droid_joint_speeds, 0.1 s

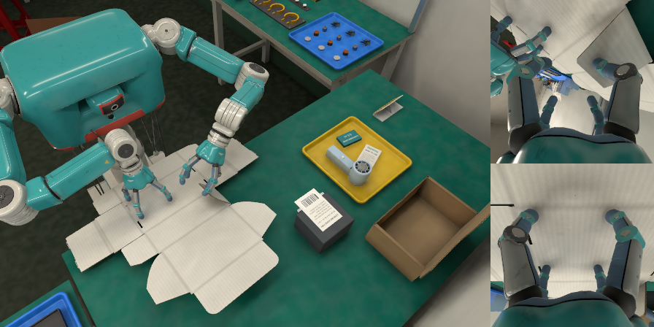R joints 82 31 -65 109 67 -97 43, 440 -40 14, 24 1 -97, 65 74 17, 119, tips 0 -66 123, 66 0 123, 0 66 123, -67 0 123. L joints 65 46 -36 98 90 -68 -38, 542 81 117, 20 -72 -67, 15 70 -70, 79, tips 0 46 123, 46 0 124, 0 -46 123, -46 0 123. Torso joints 264. Base. Camera 1050 -123 941, -47 35 -81, 59 81 0

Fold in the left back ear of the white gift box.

[0.00, 0.00, 0.00, 0.00, 0.00, 0.00, 0.00, 0.17, 0.000, 0.000, 0.000, 0.000, 0.000, 0.000, 0.000, 0.000, 0.000, 0.000, 0.000, 0.000, -0.04, -0.27, -0.17, -0.20, -0.23, 0.16, -0.06, 0.39, 0.000, 0.000, 0.000, 0.000, 0.000, 0.000, 0.000, 0.000, 0.000, 0.000, 0.000, 0.000, 0.000, 0.000, 0.000, 0.00]
